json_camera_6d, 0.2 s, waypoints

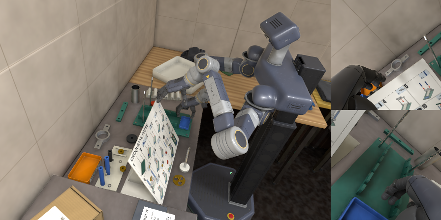R 118 34 1352, -11 76 64, -97 -22 9, 61, tips 15 8 125, 24 85 126, 6 84 126, -10 40 66, -21 39 59. L 33 -42 1009, -10 77 63, 97 22 -12, 96, tips 15 12 123, 21 -106 124, 4 -106 125, -13 -107 122, -28 -104 102. Base. Camera 1744, 10 -77 -63
{"right": {"position": [0.118, 0.034, 1.352], "rotation": [-0.210, 0.615, -0.760, -0.972, -0.216, 0.094], "gripper": 0.061, "thumb": [0.015, 0.008, 0.125], "index": [0.024, 0.085, 0.126], "middle": [0.006, 0.084, 0.126], "ring": [-0.010, 0.040, 0.066], "little": [-0.021, 0.039, 0.059]}, "left": {"position": [0.033, -0.042, 1.009], "rotation": [0.232, -0.600, 0.766, 0.968, 0.224, -0.117], "gripper": 0.096, "thumb": [0.015, 0.012, 0.123], "index": [0.021, -0.106, 0.124], "middle": [0.004, -0.106, 0.125], "ring": [-0.013, -0.107, 0.122], "little": [-0.028, -0.104, 0.102]}, "base": [0.000, 0.000, 0.000]}

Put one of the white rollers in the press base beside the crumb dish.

{"right": {"position": [0.072, -0.035, 1.379], "rotation": [-0.210, 0.614, -0.760, -0.972, -0.215, 0.095], "gripper": 0.031, "thumb": [0.015, 0.024, 0.125], "index": [0.024, 0.071, 0.126], "middle": [0.006, 0.070, 0.126], "ring": [-0.010, 0.040, 0.066], "little": [-0.021, 0.039, 0.059]}, "left": {"position": [0.033, -0.042, 1.009], "rotation": [0.231, -0.599, 0.767, 0.967, 0.225, -0.117], "gripper": 0.096, "thumb": [0.015, 0.012, 0.123], "index": [0.021, -0.106, 0.124], "middle": [0.004, -0.106, 0.125], "ring": [-0.013, -0.107, 0.122], "little": [-0.028, -0.104, 0.102]}, "base": [0.000, 0.000, 0.000]}
